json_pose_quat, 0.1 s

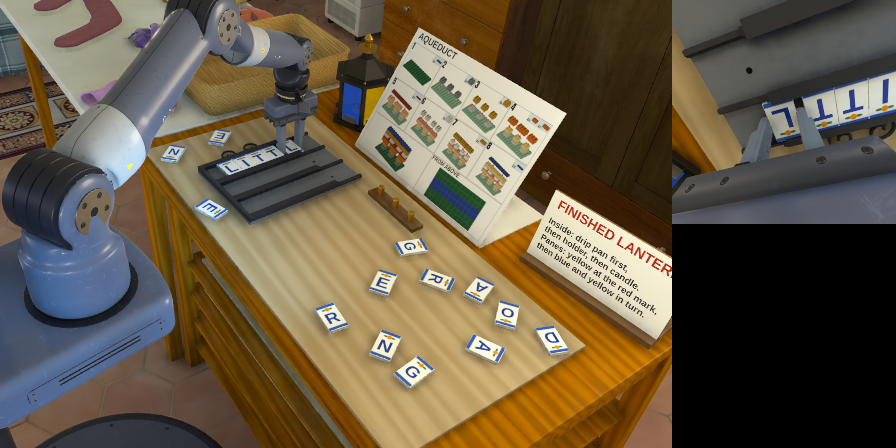R 657 208 33, 0 0 -100, -99 11 0, 34. Base. Camera -203 -763 878, 56 53 -64, 72 -69 6
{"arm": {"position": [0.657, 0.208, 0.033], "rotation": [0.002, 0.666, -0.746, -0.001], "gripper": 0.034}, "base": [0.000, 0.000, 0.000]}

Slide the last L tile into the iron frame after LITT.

{"arm": {"position": [0.638, 0.211, 0.033], "rotation": [0.003, 0.666, -0.746, -0.002], "gripper": 0.000}}
